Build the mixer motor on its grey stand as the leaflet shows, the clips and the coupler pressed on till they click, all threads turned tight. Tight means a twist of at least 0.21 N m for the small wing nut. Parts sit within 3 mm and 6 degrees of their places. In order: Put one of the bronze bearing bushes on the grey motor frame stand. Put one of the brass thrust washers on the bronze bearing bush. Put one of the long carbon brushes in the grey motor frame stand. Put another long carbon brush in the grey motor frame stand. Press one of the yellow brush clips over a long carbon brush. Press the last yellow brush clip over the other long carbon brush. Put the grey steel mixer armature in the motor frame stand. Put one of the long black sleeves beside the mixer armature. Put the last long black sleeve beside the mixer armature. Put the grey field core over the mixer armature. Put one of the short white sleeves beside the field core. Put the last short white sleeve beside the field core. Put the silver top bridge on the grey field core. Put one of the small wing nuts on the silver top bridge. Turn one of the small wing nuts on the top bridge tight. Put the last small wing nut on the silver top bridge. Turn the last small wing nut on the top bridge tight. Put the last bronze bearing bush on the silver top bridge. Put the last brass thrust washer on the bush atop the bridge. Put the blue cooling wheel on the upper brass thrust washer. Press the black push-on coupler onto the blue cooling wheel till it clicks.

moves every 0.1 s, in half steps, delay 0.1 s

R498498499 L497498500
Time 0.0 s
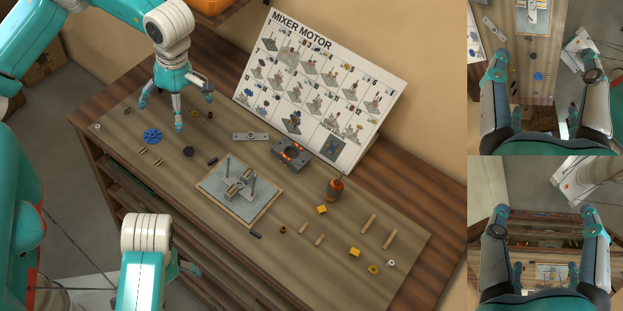C557 R476708310500600500483500599126t500427623i572500623m500572623r428500623e467665240 L478684401499600500517500401126t500573623i573500623m500427623r427500623e421642442

B500500497
L498496499 B500500491
R497496500 L498496499 B500500480
L497496498 B500500469
R497496498 B500499459
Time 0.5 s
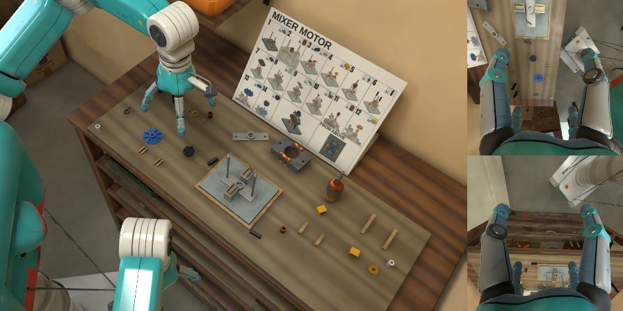C557 R475708307500600500487500599126t500427623i572500623m500572623r428500623e465665238 L481684397499600500514500401126t500573623i573500623m500427623r427500623e424642441

L500498497 B500497452
B500496444
L501498498 B500494438
R498498499 B499492433
B499490429
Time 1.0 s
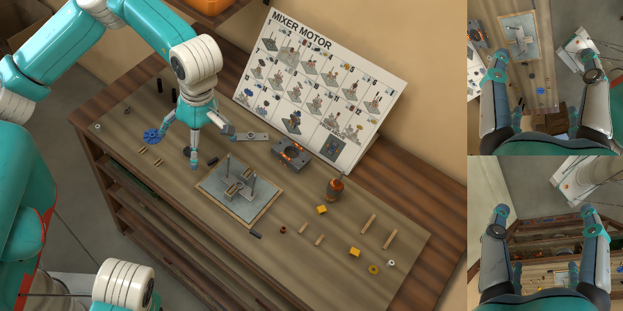C557 R469708289500600500507500600126t500427623i572500623m500572623r428500623e447665224 L492684376499600500494500400126t500573623i573500623m500427623r427500623e444643432

R498498499 B500487424
L499498497 B500485423
B499482427
B498479427
R498496502 L498496502 B498476426
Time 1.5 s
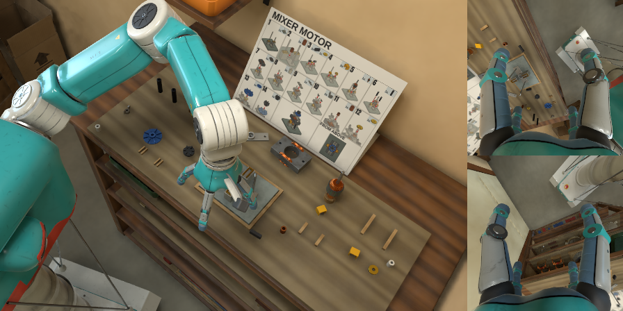C557 R455708266500600500536500593126t500427623i572500623m500572623r428500623e415665210 L503684343499600501465500406126t500573623i573500623m500427623r427500623e472643410

B498473427
B498471432
B498467440
B498465449
B497462458
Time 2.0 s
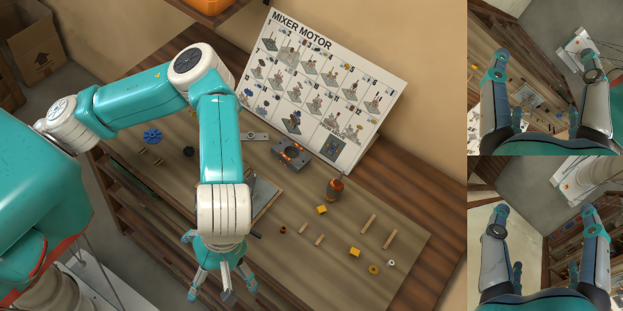C557 R436708248500600500560500580126t500427623i572500623m500572623r428500623e381665206 L504684308500600501440500420126t500573623i573500623m500427623r427500623e493642381

B497459466
B496458466
B497456473
B497455475
L499498502 B499455482
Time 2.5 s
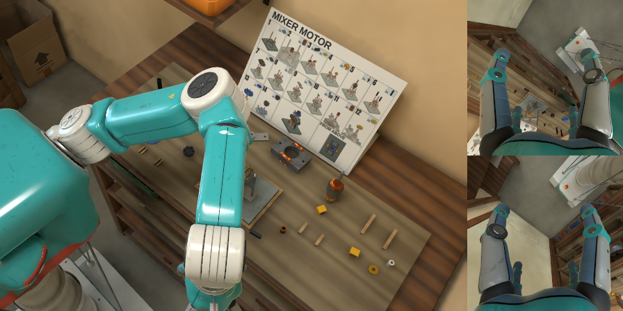C557 R427708243500600500569500572126t500427623i572500623m500572623r428500623e367665207 L501684295500600501431500427126t500573623i573500623m500427623r427500623e500642367

B506454490
R500496500 B521454502
B537454527
L511504496 B545456538
B544457542
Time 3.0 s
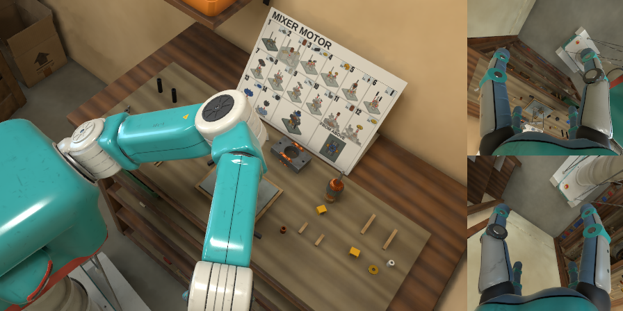C557 R430708233500600500572500569126t500427623i572500623m500572623r428500623e365665203 L506684282500600501428500430126t500573623i573500623m500427623r427500623e507642354

R494496506 B536458539
B522458532
L497496505 B511459531
B507460528
B506461520
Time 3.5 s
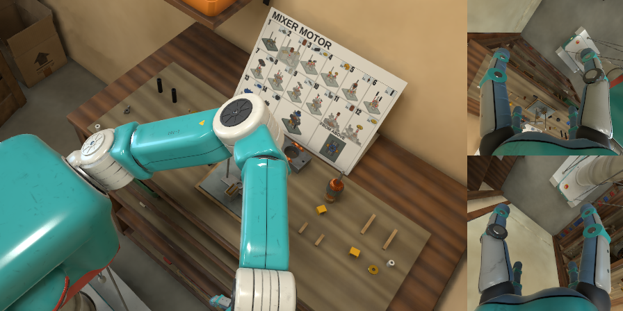C557 R444708229500600500567500574126t500427623i572500623m500572623r428500623e382665192 L516684283500600501433500425126t500573623i573500623m500427623r427500623e513642354

B507462527
B509462537
B509463549
R498496502 B509463563
R501496504 B509465564
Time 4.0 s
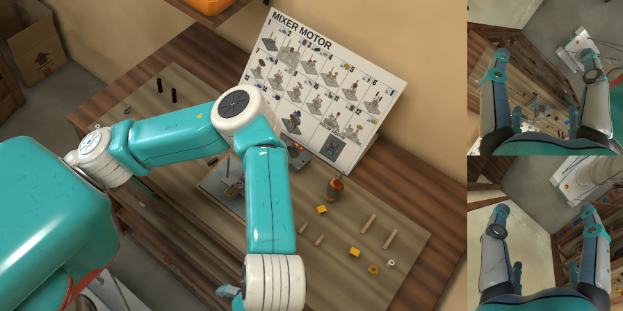C557 R452708230500600500561500579126t500427623i572500623m500572623r428500623e391665189 L520684290500600501439501421126t500573623i573500623m500427623r427500623e513643358

L500498502 B510467567
B511468578
R502498502 B512470587
L500498504 B512473592
B512475596
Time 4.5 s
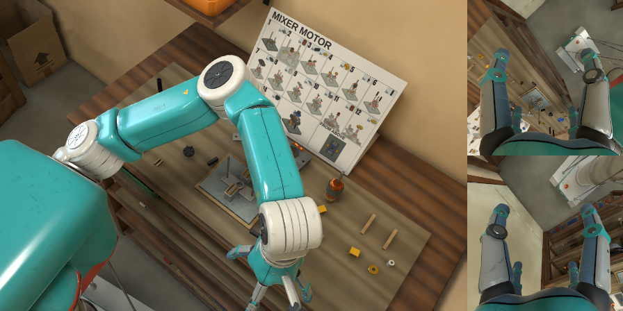C557 R470708238500600500547500589126t500427623i572500623m500572623r428500623e417665186 L526683308500600501454500411126t500573623i573500623m500427623r427500623e507643374

B511478601
B511481604
R499498504 B512484604
L500498500 B513488604
L499498502500498500500 B513491607
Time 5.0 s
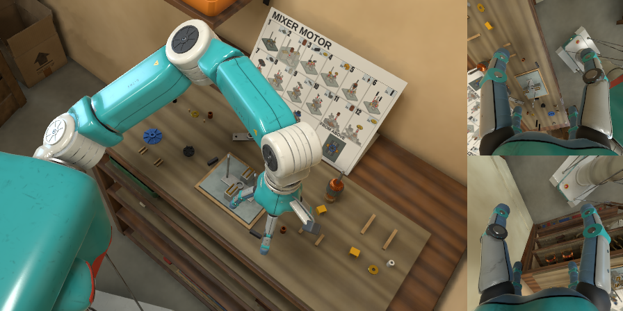C557 R493708255500600500520500598126t500427623i572500623m500572623r428500623e456665191 L528684339500600501481500402126t500573623i573500623m500427623r427500623e491643396

B513495606
R499498502500498500500 B514499602
B515503595
R500498500 B516506591
B517509587
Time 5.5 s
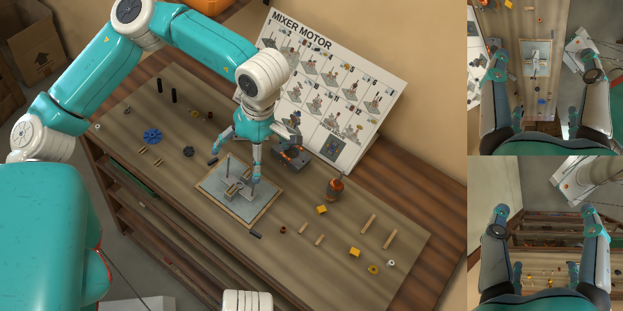C557 R514708286500600500484500599126t500427623i572500623m500572623r428500623e501665212 L517684376499600500517500401126t500573623i573500623m500427623r427500623e463643416

B518512578
L500498500 B517516567
L501498499 B517519558
B516521555
B515524552
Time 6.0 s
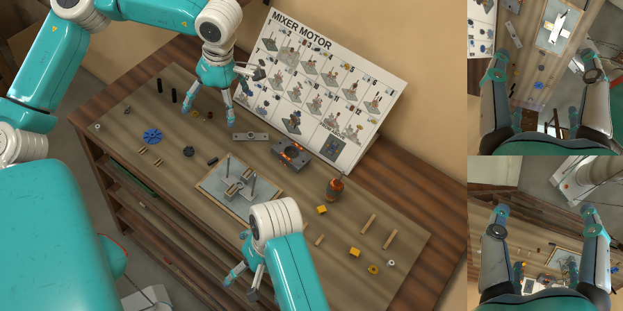C557 R525708320500600500452500588126t500427623i572500623m500572623r428500623e537665247 L498684406499600500549500413126t500573623i573500623m500427623r427500623e433643427

L498498501500502500500 B513526548
L499496498 B511529544
B510531539
R499498498500502500500 B509533535
B508535531
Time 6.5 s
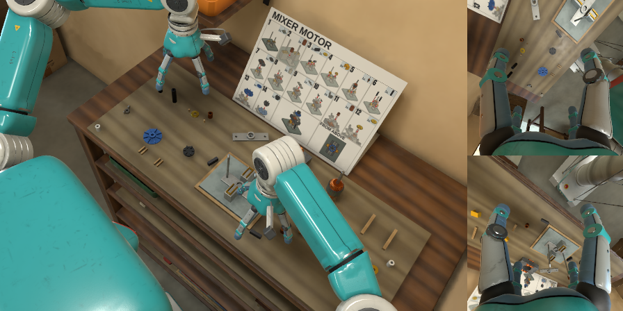C557 R527708348500600500432500573126t500427623i572500623m500572623r428500623e557665281 L480684425499600500568500426126t500573623i573500623m500427623r427500623e411643429

B507537525
B505539519
B503541514
B502542508
B502544502
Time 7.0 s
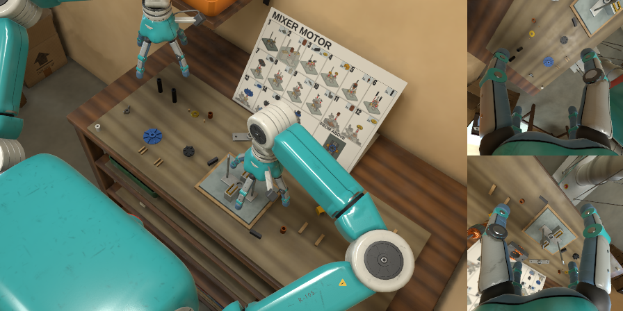C557 R525708366500600500422500562126t500427623i572500623m500572623r428500623e566665306 L467684435499600500579500438126t500573623i573500623m500427623r427500623e397643427

R499496496 B501545499
B500545496
L499496496 B499545498
hold
hold
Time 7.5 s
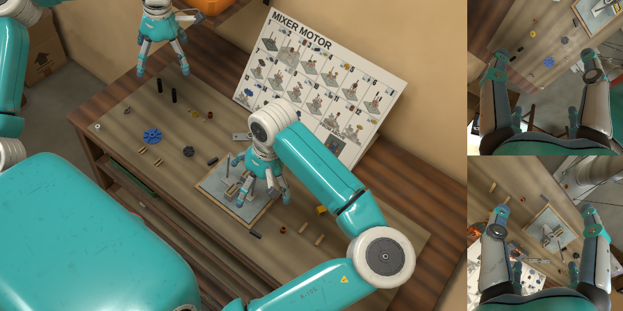C557 R526708366500600500422500563126t500427623i572500623m500572623r428500623e567665307 L468684435499600500578500438126t500573623i573500623m500427623r427500623e397643428

L498498500
hold
hold
hold
hold
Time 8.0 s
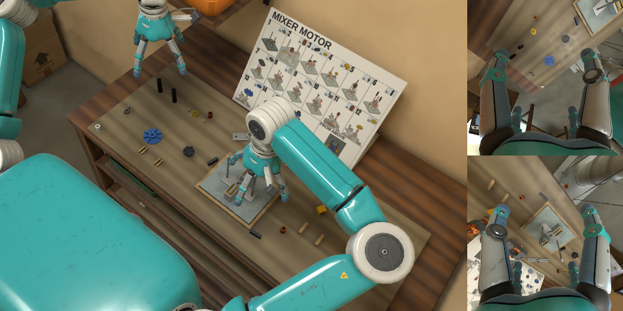C557 R525708367500600500421500561126t500427623i572500623m500572623r428500623e567665309 L466684435499600500579500439126t500573623i573500623m500427623r427500623e395643427

hold
B500500500 E498499
E482495
E452488
E418479
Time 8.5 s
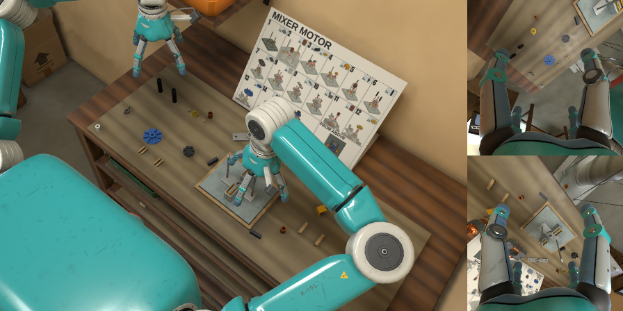C557 R525708367500600500421500561126t500427623i572500623m500572623r428500623e567665310 L465684435499600500579500439126t500573623i573500623m500427623r427500623e395643427

E392472
E383470
R498496496 L499496498 E393472
E421480
hold
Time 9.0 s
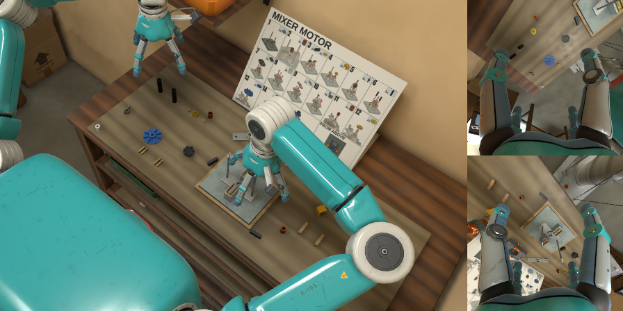C557 R525708367500600500421500561126t500427623i572500623m500572623r428500623e567665310 L466684435499600500579500439126t500573623i573500623m500427623r427500623e395643427

hold
hold
hold
R498498499
L497498497
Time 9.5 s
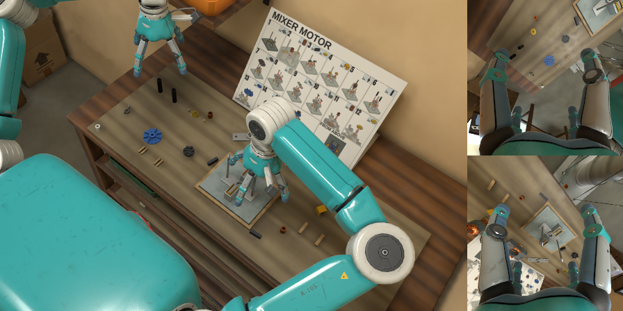C557 R525708367500600500421500561126t500427623i572500623m500572623r428500623e567665309 L466684435499600500579500439126t500573623i573500623m500427623r427500623e396643427

hold
B503500498
L498496499 B511500492
B517500486
B516500483
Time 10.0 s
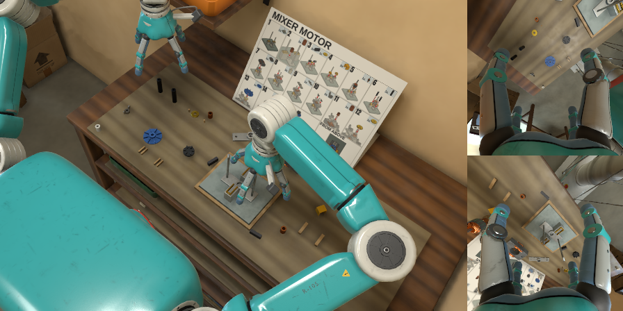C557 R527708369500600500421500562126t500427623i572500623m500572623r428500623e568665311 L468683437500600500579500439126t500573623i573500623m500427623r427500623e397643429

hold
hold
hold
hold
hold
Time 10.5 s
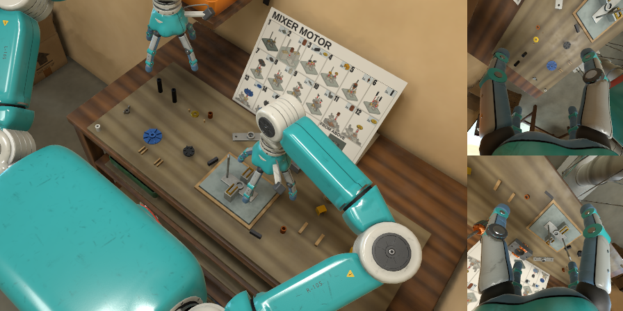C557 R530708369500600500423500564126t500427623i572500623m500572623r428500623e570665310 L473683439500600500577500436126t500573623i573500623m500427623r427500623e403642433

R500498500
hold
hold
hold
hold
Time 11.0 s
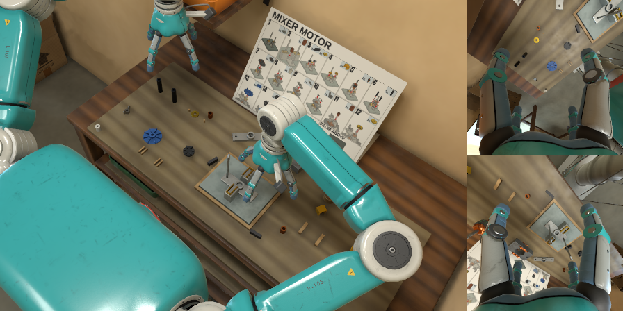C557 R530708369500600500423500564126t500427623i572500623m500572623r428500623e570665310 L473684439499600500577500436126t500573623i573500623m500427623r427500623e403643433

Ri501500500r499500500 B500500500
Ri506500497r494500497
Ri512500494r488500494
Ri515500491r485500491
Ri515500491r485500491
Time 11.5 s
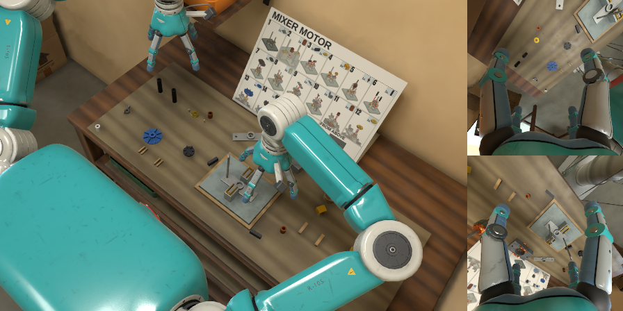C557 R530708369500600500423500564126t500427623i580500620m500572623r420500620e570665310 L473684439499600500577500436126t500573623i573500623m500427623r427500623e403643433

Ri513500491r487500491
Ri509500493r491500493
hold
Ri502500498r498500498
R501504496500498500500t500507500m500494500
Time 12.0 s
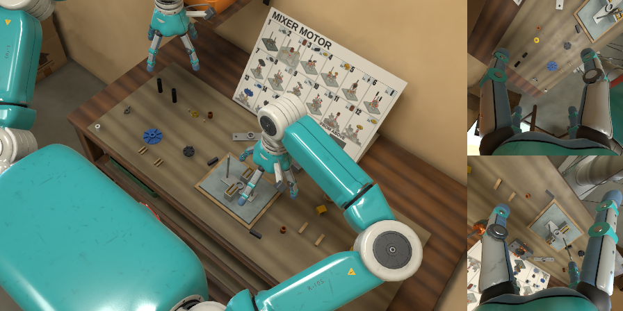C557 R530708369500600500423500564126t500427623i594500611m500572623r406500611e570665310 L473684439499600500577500436126t500573623i573500623m500427623r427500623e403643433

R509522489500494500500t500512500m500488500
R520542482500490500500t500512500m500489500
R529562474500486500500t500509499m500490499
R534576471500484500500t500507500m500490500
R535580469500482500500t500505500m500489500
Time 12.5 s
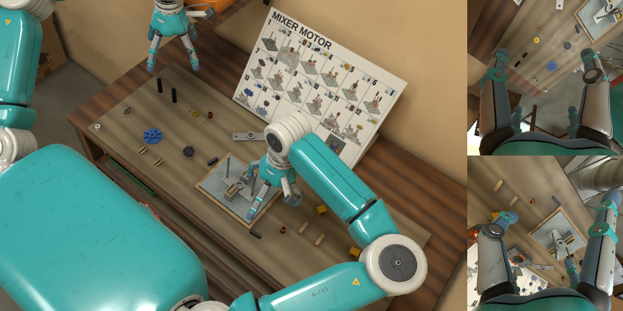C557 R535719365500600500418500557104t500442623i594500611m500558623r406500611e573670306 L473684439499600500577500436126t500573623i573500623m500427623r427500623e403643433

R534580471500482500500t500505500m500488500
R534578471501482498500t500506500m500489500
R533572473501484498500t500507500m500489500
R525554476500488500500t500508500m500488500e507522472
R515534484500492500500t500508500m500488500e505510478
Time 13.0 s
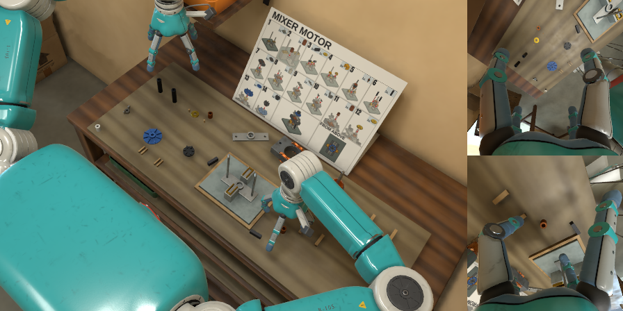C557 R544740358500600500410500543079t500451623i594500611m500543623r406500611e578682295 L473684439499600500577500436126t500573623i573500623m500427623r427500623e403643433

R505514494t500508500m500488500
Rt500509500m500487500
Rt500512500m500487500
R498496499t500512500m500494500
Rt500512500m500494500
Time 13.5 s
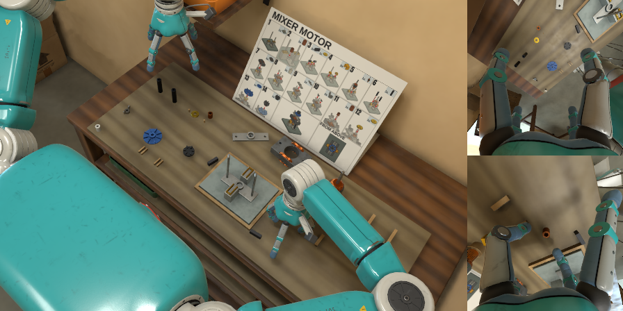C557 R545744357500600500409500541047t500465623i594500611m500525624r406500611e579683293 L473684439499600500577500436126t500573623i573500623m500427623r427500623e403643433

Rt500512500
R498494499t500506498m500487496
Rt500502500m500498500
Rt500502500i503500497m500501500r497500497
hold
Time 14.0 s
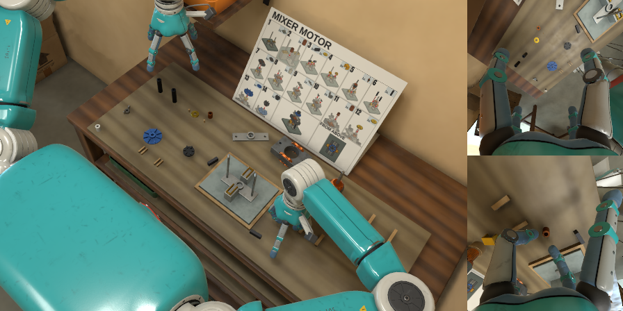C557 R545743357500600500409500541027t500477623i594500610m500517622r406500610e579683293 L473684439499600500577500436126t500573623i573500623m500427623r427500623e403643433

hold
Rm500501500
Rt500501500
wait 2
R498516499
R497536500
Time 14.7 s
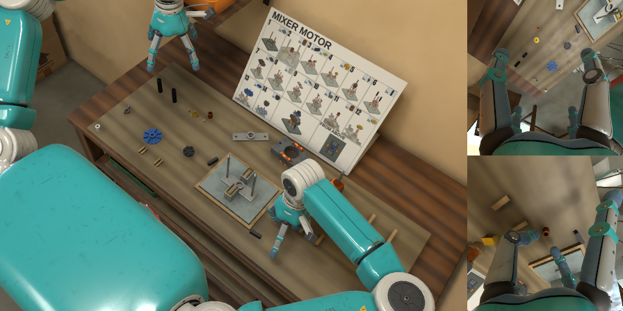C557 R545743357500600500409500541028t500479623i594500610m500521623r406500610e579683293 L473684439499600500577500436126t500573623i573500623m500427623r427500623e403643433

R497546500
R498542499
R497526497
R498508499
hold
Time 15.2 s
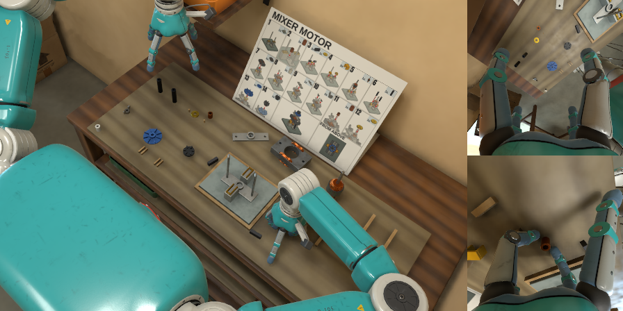C557 R545753357500600500409500541028t500479623i594500610m500520623r406500610e579689294 L473684439499600500577500436126t500573623i573500623m500427623r427500623e403643433

hold
R500492500
R499484502
R499484502
hold
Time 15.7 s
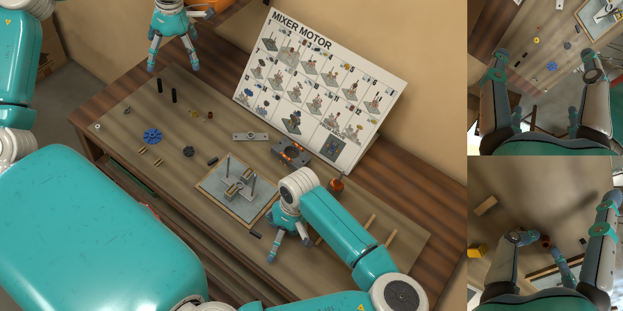C557 R545752357500600500409500541028t500479623i594500610m500521623r406500610e579688294 L473684439499600500577500436126t500573623i573500623m500427623r427500623e403643433

R500496497
hold
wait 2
Rt500505500i502500498m500495500r498500498
hold
Rt500505500
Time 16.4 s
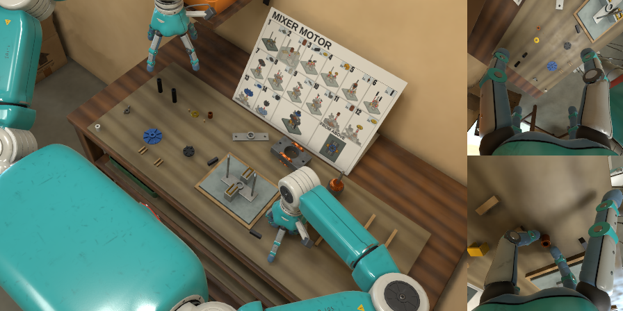C557 R545751357500600500409500541026t500480623i594500610m500520623r406500610e579688294 L473684439499600500577500436126t500573623i573500623m500427623r427500623e403643433

Rt500505500m500495500
Rt500505500m500495500
Rt500505500m500495500
Rt500505500m500495500
Rt500502499m500496498
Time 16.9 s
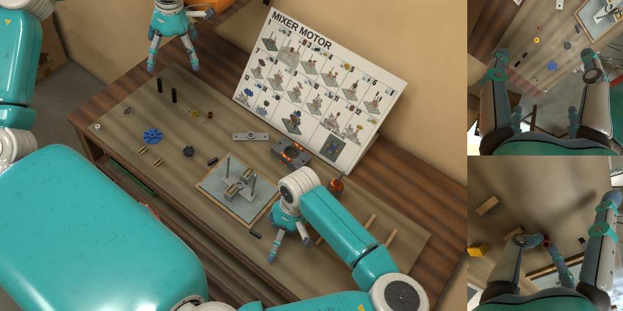C557 R545751357500600500409500541012t500488623i594500611m500513624r406500611e579688294 L473684439499600500577500436126t500573623i573500623m500427623r427500623e403643433

Rt500505496i501500499m500491495r499500499
Rt500508494i498500502m500487492r502500502
Rt500509495i495500504r505500504
Rt500509495i494500504r506500504
Ri494500504r506500504
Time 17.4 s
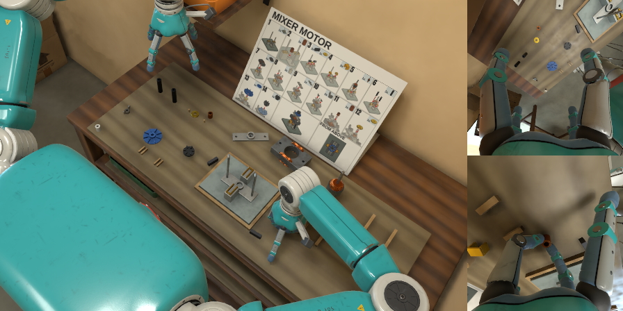C557 R545751357500600500409500541009t500489622i592500613m500511622r408500613e579688294 L473684439499600500577500436126t500573623i573500623m500427623r427500623e403643433

Ri495500504r505500504
Ri494500504r506500504
R500486503
R502466510500498500500
R510450526500496500500
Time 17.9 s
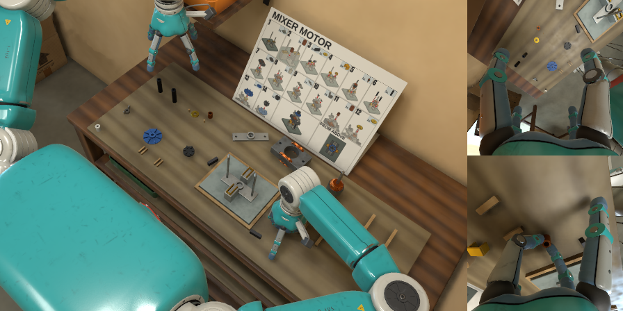C557 R545751357500600500409500541009t500489622i583500619m500511622r417500619e579687294 L473684439499600500577500436126t500573623i573500623m500427623r427500623e403643433

R522446552500494500500
R529446572500494500500
R528446580500494500500
R512446577500492500500
R483448571500492500500e471476567
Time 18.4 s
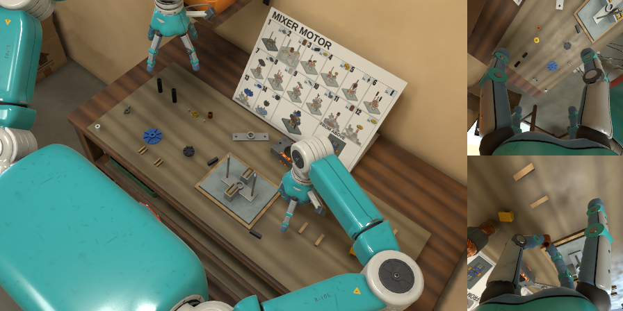C557 R551737372500600500407500537009t500489622i582500619m500511622r418500619e576682304 L473684439499600500577500436126t500573623i573500623m500427623r427500623e403643433

R452460556501492498500e469476563
R422476535501492498500
R406488516501494498500
R401492507502494501500
R402504503502492501500
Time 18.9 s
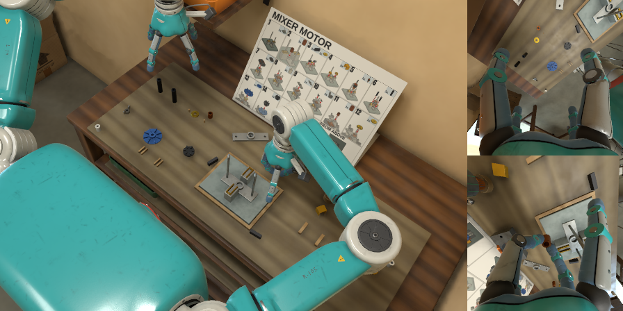C557 R537729385500600500405500530009t500489622i582500619m500511622r418500619e568678320 L473684439499600500577500436126t500573623i573500623m500427623r427500623e403642433

R409516500500492500500
R433528500500494500500
R467536499
R491532498
hold
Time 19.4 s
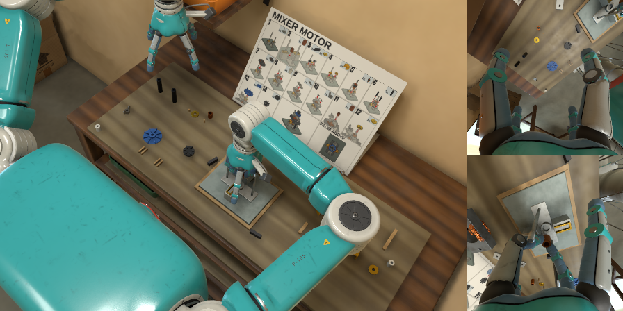C557 R518735386500600500403500525009t500489622i582500619m500511622r418500619e562681329 L473684439499600500577500436126t500573623i573500623m500427623r427500623e403642433

hold
hold
R501498498
hold
hold
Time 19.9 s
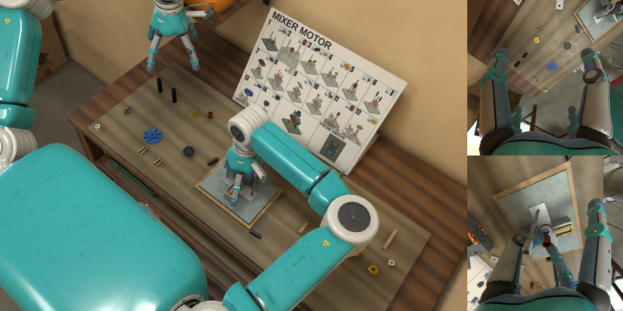C557 R518737386500600500403500525009t500489622i582500619m500511622r418500619e563683329 L473684439499600500577500436126t500573623i573500623m500427623r427500623e403642433

hold
R498510499
R500522500
R500528500
R500526500e500506500
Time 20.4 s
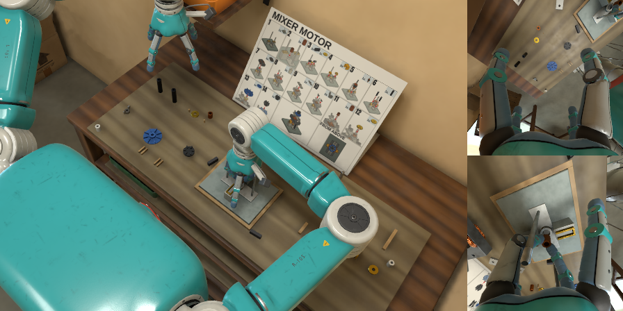C557 R518740386500600500403500525009t500489622i582500619m500511622r418500619e563684329 L473684439499600500577500436126t500573623i573500623m500427623r427500623e403642433

R498518499e500502500
R498508499e500506500
R496504499
R496500499
R493500499
